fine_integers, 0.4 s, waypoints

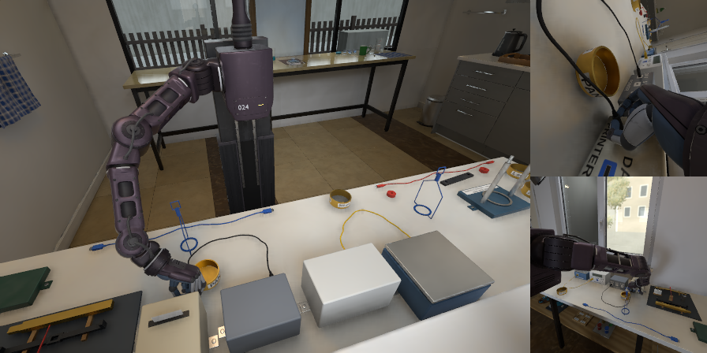R 583 -276 37, 52 1 -86, -3 100 -1, 2, tips 16 28 91, 16 47 92, 5 38 53, -8 37 46, -19 35 43. Base. Camera 926 -157 616, -79 19 -58, 26 97 -4
58341,-27596,3655,-369,25976,14,225,1636,2765,9090,1573,4705,9176,526,3795,5294,-836,3654,4645,-1860,3518,4260,0,0,0

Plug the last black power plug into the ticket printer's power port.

58737,-27795,3721,-323,25950,-29,0,1743,5177,7493,1998,2609,7475,524,3800,5378,-849,3582,4707,-1805,3523,4356,-2,-38,-2
